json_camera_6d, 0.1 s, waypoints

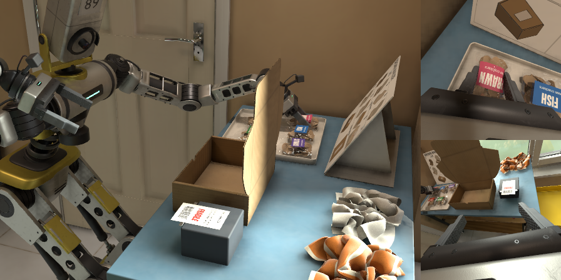R -294 -56 1159, 86 46 21, -5 49 -87, 110. L 335 -62 1787, 69 69 20, -16 41 -90, 49. Base. Camera 717, 1 -91 -42
{"right": {"position": [-0.294, -0.056, 1.159], "rotation": [0.504, -0.740, -0.446, -0.046, 0.493, -0.869], "gripper": 0.110}, "left": {"position": [0.335, -0.062, 1.787], "rotation": [0.702, -0.593, -0.395, -0.157, 0.412, -0.898], "gripper": 0.049}, "base": [0.000, 0.000, 0.000]}

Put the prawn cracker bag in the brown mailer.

{"right": {"position": [-0.294, -0.056, 1.159], "rotation": [0.505, -0.739, -0.446, -0.046, 0.492, -0.869], "gripper": 0.110}, "left": {"position": [0.316, -0.125, 1.757], "rotation": [0.710, -0.586, -0.392, -0.155, 0.412, -0.898], "gripper": 0.042}, "base": [0.000, 0.000, 0.000]}
